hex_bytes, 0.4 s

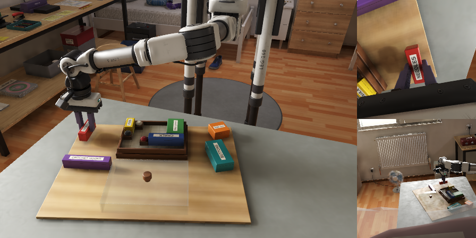R -300 563 786, -1 100 -1, -99 0 13, 26. Base. Camera 613, 0 56 83, 100 -1 0

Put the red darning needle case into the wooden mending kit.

79563361080B801B01DDC800800800
